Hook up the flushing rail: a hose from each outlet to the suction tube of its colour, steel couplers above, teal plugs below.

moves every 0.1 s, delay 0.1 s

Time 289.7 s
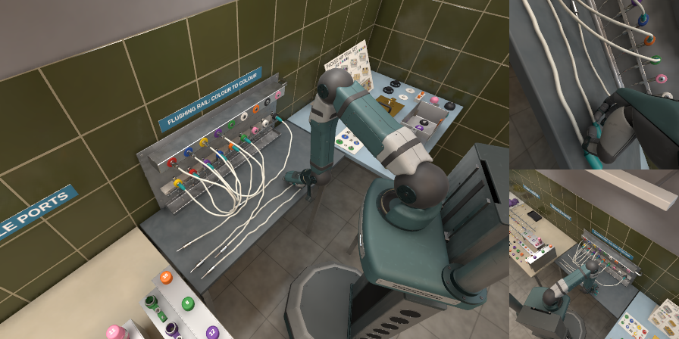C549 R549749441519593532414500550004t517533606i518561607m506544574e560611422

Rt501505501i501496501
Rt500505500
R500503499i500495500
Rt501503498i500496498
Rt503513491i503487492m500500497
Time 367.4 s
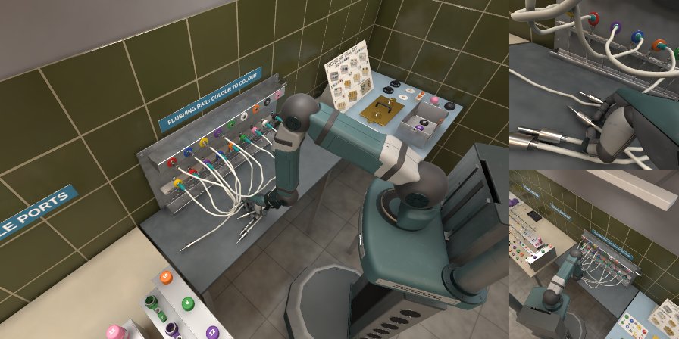C549 R499749401472593478440501580008t518531607i518563608m507543574e533613392

Rt500505500i501495500
hold
Ri501495500
Ri501495500
Rt500501498i500495498
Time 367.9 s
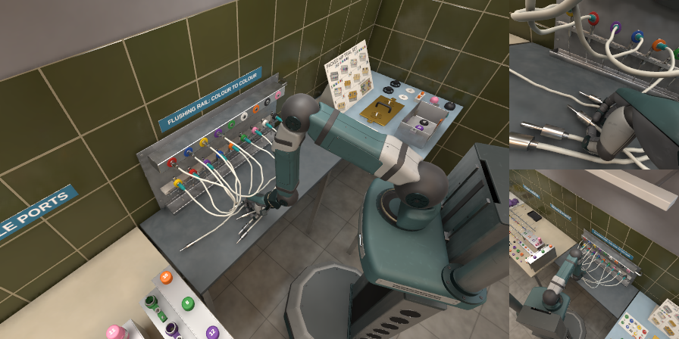C549 R499749401472593478441501580002t518534607i519559608m507543574e533613392

Rt501509494i502489493m500500497
Rt501513493i502487492
Rt501512494m500500497
Rm500500497
R500500500i500489494m500500497
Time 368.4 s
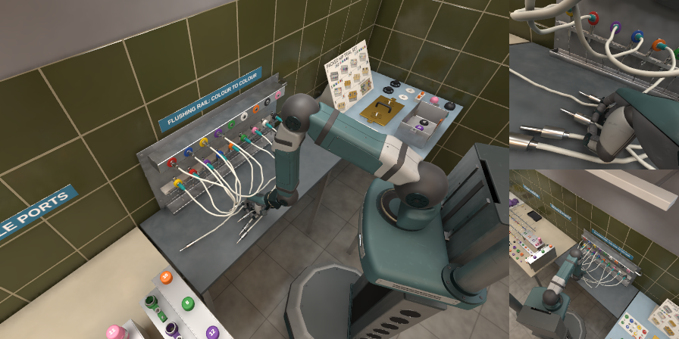C549 R499749402472593478441501580000t519537605i521554607m507543571e533613392

Rm500500497
Rt501511494m500500497
hold
Rt501512494m500500497
R500498500
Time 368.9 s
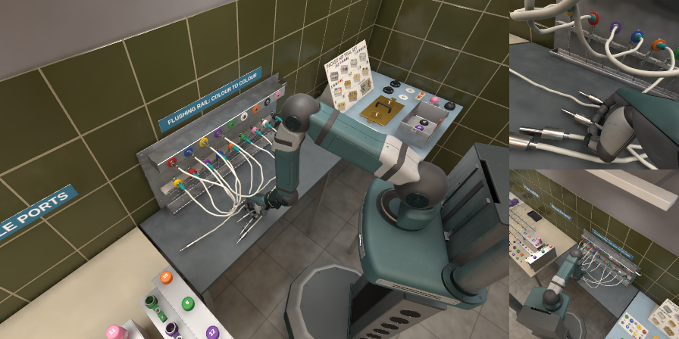C549 R499749402472593478441501580000t518537605i519554607m507543567e533613393

R500496500
R500490500i502488493m500501498
R500483500
R500479500
R500481499
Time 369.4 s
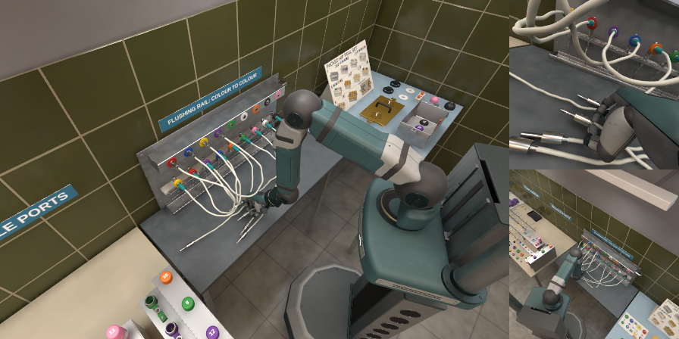C549 R499745402472593478441501580000t518537606i520554608m507544563e534608392

R500486499
hold
hold
hold
R512501506499504500500
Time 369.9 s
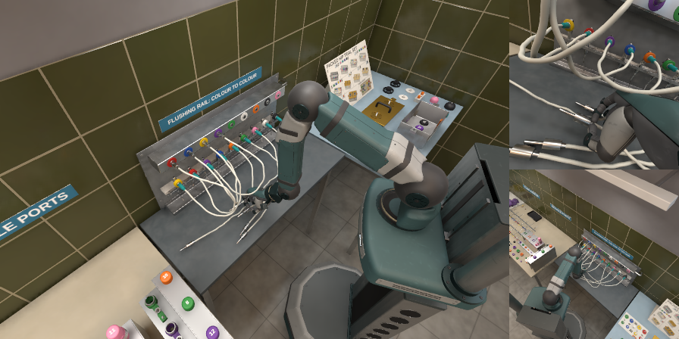C549 R499739401472593478441501580000t518537606i521553608m507544563e536603391

R525501512497509501500
R534498516495514501500
R536495518493516500500
R533491519492517500500
R529488518491517499500t501513493i501488492m500501499
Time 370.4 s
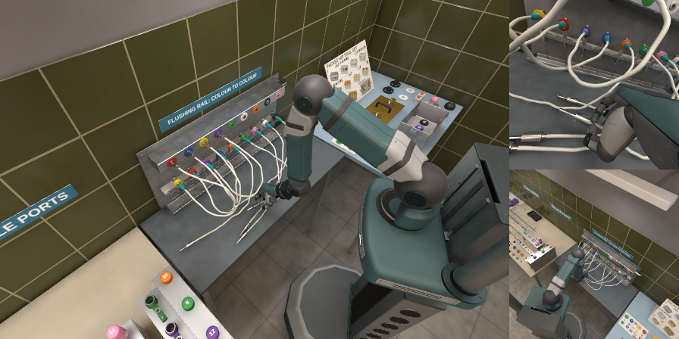C549 R511738407467592477456506589000t518537606i521553608m507544563e540601398

R524484518491517499500
R520481517490517500500t502514492i502487491
R516477516490517500500
R512474516490516499500t502513493i503488492
R508471516490516499500t502514493i503487492
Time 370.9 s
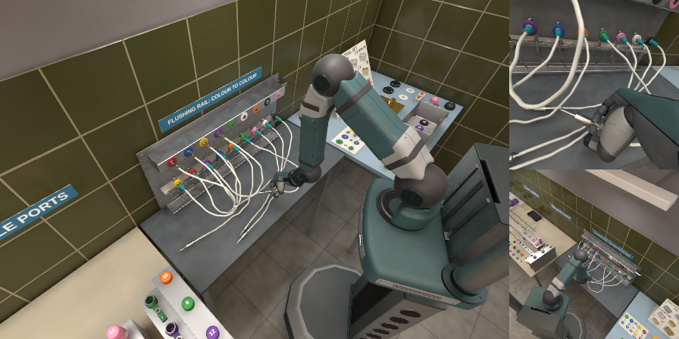C549 R523729416459587473486523596000t517537606i519553608m507545562e552590402

R504469515489516499500t502514492
R499466515489516499500
R494464515489516499500
R489462516489515499500
R484461516489515498500
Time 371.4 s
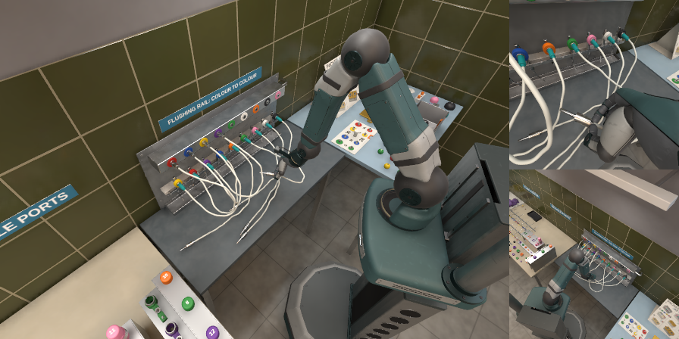C549 R523712423452582470514541590000t517537606i519553608m507545562e564573395

R478460517489515498500
R474460517489516498500t502515491i503485490
R469463519489516497500t503518489i504483488
R465467521490516497500t503520487i504481486
R463475523491516497500t504523485i505479484
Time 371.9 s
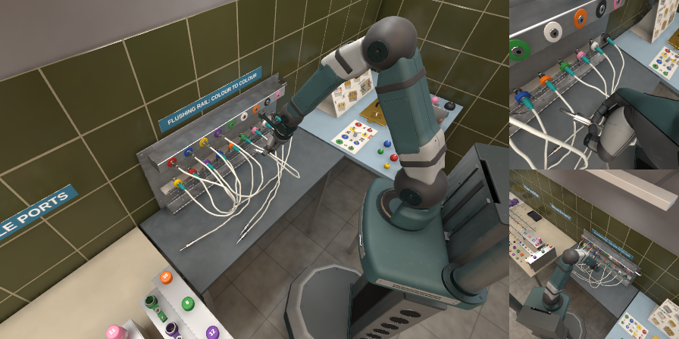C549 R511691433446578469540557572000t517537606i519553608m507545562e570566388

R463482524493516498500t504525482i505477481
R470490521495513499500t504526481
R479496517497508499500
R490499510499504500500
hold
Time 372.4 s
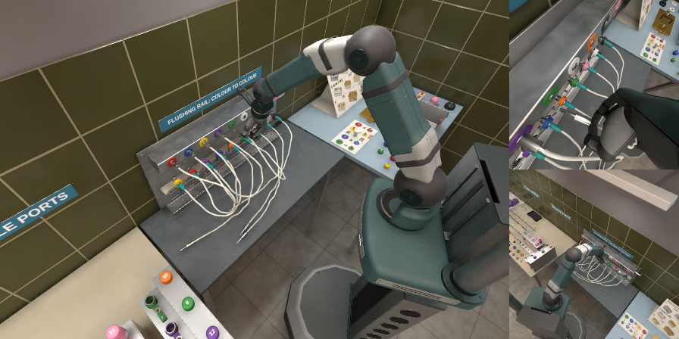C549 R494682444442577474558562553000t517538606i519553608m507545562e563572392

R500500500t504524483i505477482
Rt503521486i504480485m500500499
Rt503518489i504483488m500501498
Rt502514492i503486491
Rt502513493i503487492m499500500
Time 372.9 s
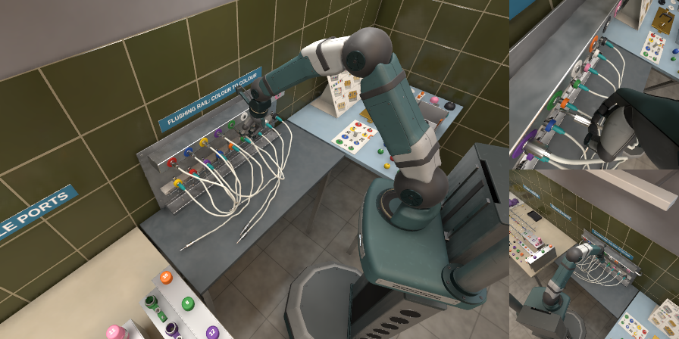C549 R493683445441577474558562552000t517538606i519553608m507546561e563573392

Rm500499501
hold
R500498502499502499500
R499496504498504499500
R499495505498505499500
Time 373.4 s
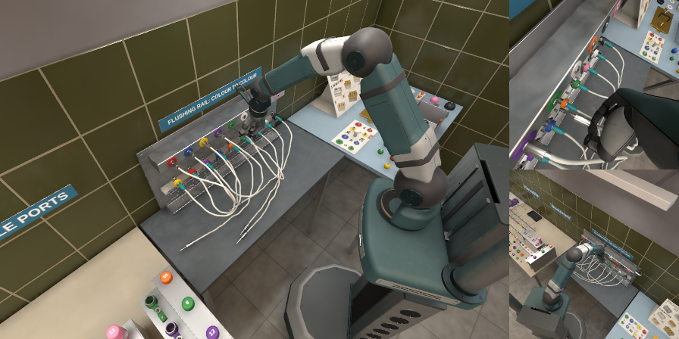C549 R493682445441577475559562551000t517537606i519553608m507545561e562573392

R500497504498505499500
R499498503
R497499502
R496500503
R496500504
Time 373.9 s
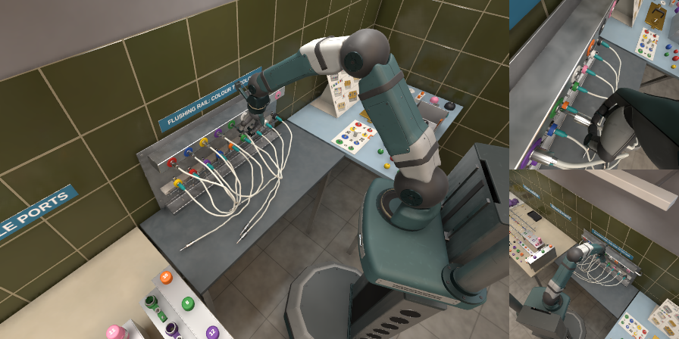C549 R492681447440577476563563546000t517537606i519553608m507545561e562574393

hold
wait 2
R500500500
hold
hold
R497500503501502502500
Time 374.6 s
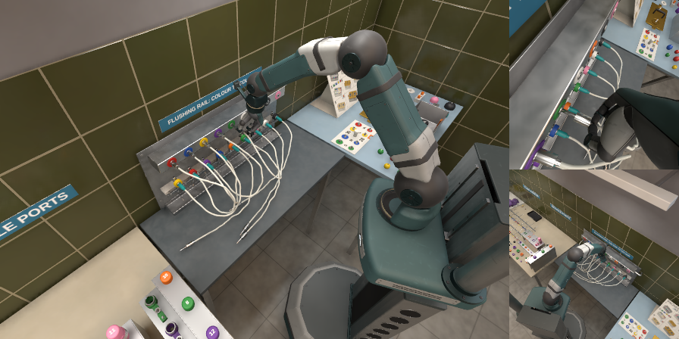C549 R491681448440577476563563546000t517537606i519553608m507545561e561575394

R493499506502504503500
R491500508502503503500
R491500509502502502500
R489499512t503516491i503485490m500500501
R488500512t503519488i504482487
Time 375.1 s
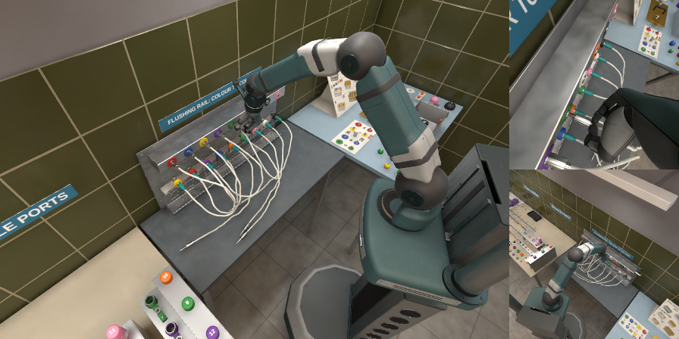C549 R489681451437575481562564545000t517537606i519554608m507545561e560576395

R487498513501500501500t504521486i505480485
R484499514t505523484i505478483
R488500511t505525481i506476480
Ri506475480
hold
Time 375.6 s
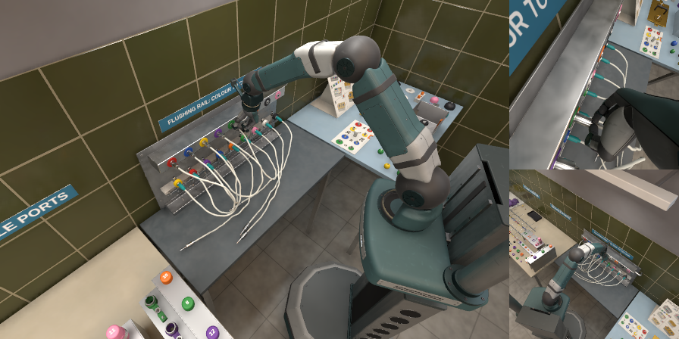C549 R486681453437575481562564545000t516538606i519554608m507545562e559578396

hold
hold
hold
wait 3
R494499506
R497499503
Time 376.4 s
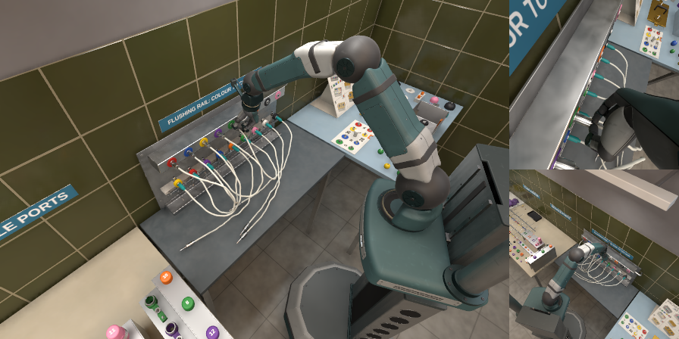C549 R486681453436575481562564545000t516539606i519554608m507545562e558578396

R499499501
R502499498
R502499498
Rt505526480i506475479
hold
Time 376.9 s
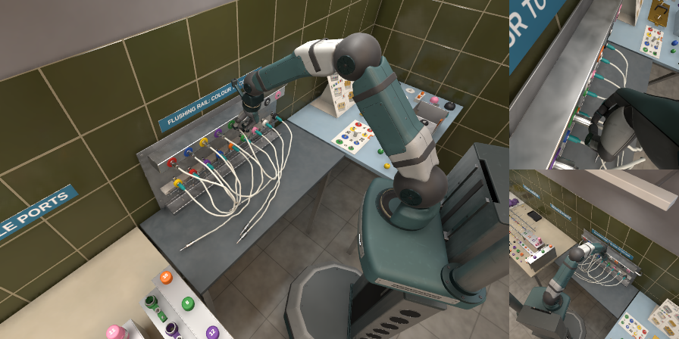C549 R487681453436575482562564545000t516538606i519554608m507545562e559577395

hold
Rt505523483i506477482m500500501
Rt503513492i503488491m500499505
Rt502498498i500503498m500499506
Rt501493500i499509499m499499509
Rt501492501i499509500
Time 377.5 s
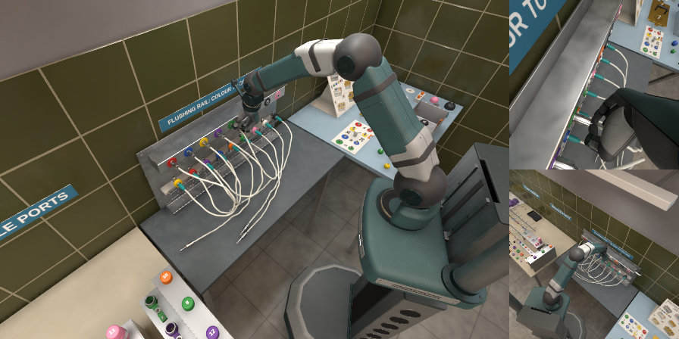C549 R486681453436575481562564545000t517538606i519555608m507544566e559577395

Rt500494501m500500505
Rt500498500i500502500
hold
R504497500t500501500i500499500
R510490501500501500500
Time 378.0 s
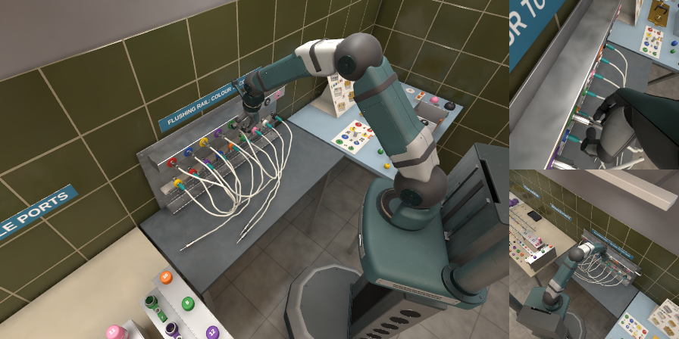C549 R487681452436575481562564545008t518531606i518563607m506544574e560577395

R514485501
R515484498500498499500
R515485490502493499500
R514486478504488500500
R512488466505484501500
